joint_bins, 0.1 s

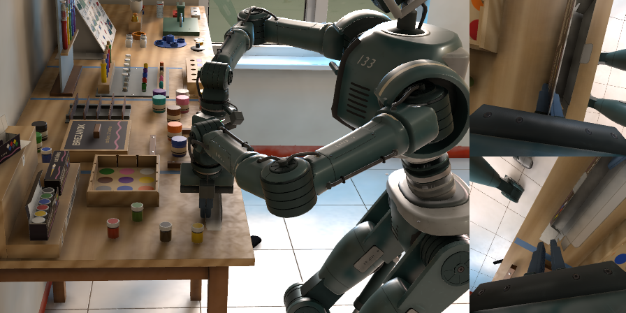R joints 90 44 -100 114 86 -80 -65, 406 -156 58, 1 1 -100, 70 71 1, 12. L joints 73 29 -87 100 80 -72 -23, 433 27 16, -1 -28 -96, -100 4 0, 0. Torso joints 344. Base. Camera 536 1478 780, -10 -91 -40, -99 9 4

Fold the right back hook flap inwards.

127 126 130 124 127 126 167 37 128 128 128 128 128 128 128 0 128 128 128 128
